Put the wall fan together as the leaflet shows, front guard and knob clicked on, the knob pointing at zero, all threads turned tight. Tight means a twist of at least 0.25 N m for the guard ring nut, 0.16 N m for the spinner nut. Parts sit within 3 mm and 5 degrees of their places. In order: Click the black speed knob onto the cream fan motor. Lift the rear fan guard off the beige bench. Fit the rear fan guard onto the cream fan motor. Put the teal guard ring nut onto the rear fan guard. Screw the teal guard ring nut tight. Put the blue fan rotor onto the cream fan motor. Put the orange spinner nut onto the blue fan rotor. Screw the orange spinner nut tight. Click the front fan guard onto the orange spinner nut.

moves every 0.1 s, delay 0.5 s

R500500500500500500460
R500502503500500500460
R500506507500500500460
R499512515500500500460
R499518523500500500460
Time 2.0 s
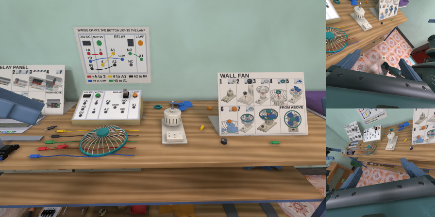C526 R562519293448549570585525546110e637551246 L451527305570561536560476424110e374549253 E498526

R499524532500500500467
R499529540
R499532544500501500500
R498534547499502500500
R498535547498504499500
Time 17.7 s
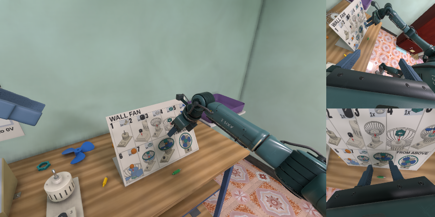C526 R515593383460584537567499575046e580564304 L451527305570562535560475424110e374549253 E498526

B542502433
B545502428
B546502427
B545502428
B542502432
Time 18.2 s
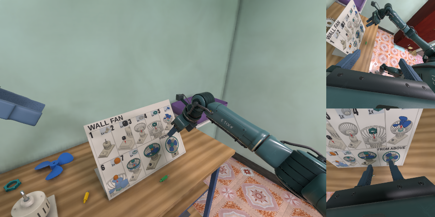C526 R515593383460584537567499574046e579564304 L451527305571561536560476424110e374549247 E498526

B536502441
B530502451
B523502462
B515501475
B507500489
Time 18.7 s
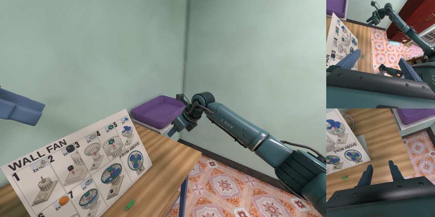C526 R515594383460584537567499574046e580564304 L451527305571561535560475424110e374549252 E498526

hold
hold
hold
hold
hold
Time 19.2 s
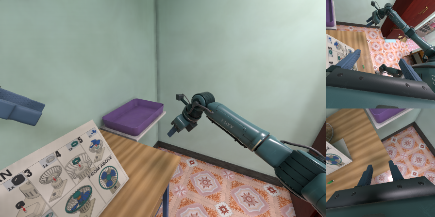C526 R515594383460584537567499575046e580564304 L451527305570562535560475424110e374549252 E498526

hold
E501501
E516507
E544518
E577532
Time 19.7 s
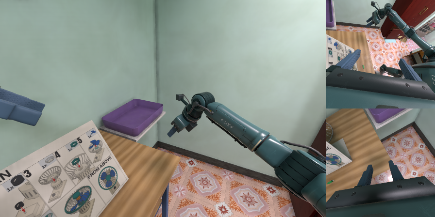C526 R515593383460584537567499574046e580564304 L451527305570561536560476424110e374549253 E498526

E602542
E610546
E599541
E570529
hold
hold
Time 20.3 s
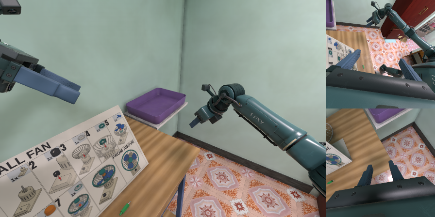C532 R557591376471584546584499554046e599561282 L474524317577561516537476411110e386546287 E513533

hold
hold
hold
hold
L499500501500500500460
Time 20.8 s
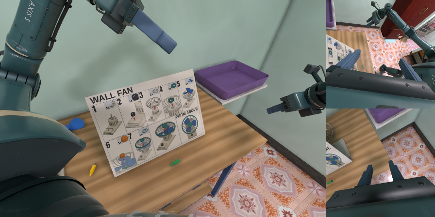C541 R607587349490584554598499520046e613557246 L509521324578561487503476403110e416543327 E534541

L494499506500499500460
L488499512501498500460
L478500522502497500460
L469501531502495501460
L465505534502494501460
L464510535503495500460
L465514534503495500460e459451446
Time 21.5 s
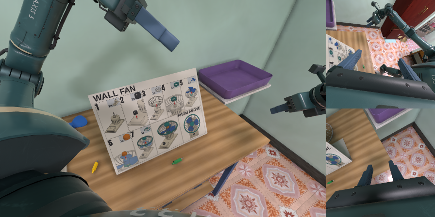C541 R608587349490584554598499520046e613557246 L508520326578561487504476403096e414542326 E534541

L465517533503494501460
L465523533503494500463
L466529533503494501500
L468533531504494501500
L471535529503494501500
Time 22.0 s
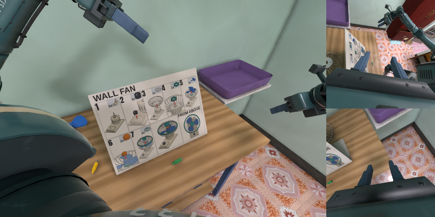C541 R608587349490584554598499520046e613557246 L491523343578562497512480403051e396528306 E534541

L474539528503494501500
L476541527503494501500
L479543525503494500500
L481545524503494500500
L484547523503494501500
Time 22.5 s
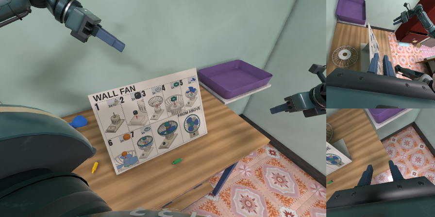C541 R608587349490584554598499520046e613557246 L473538360578562509523485404008e390521294 E534541

L487548521503494501500
L489549519503494500500
L492550518503494500500
L494551517503493500500
L497551516503493500500
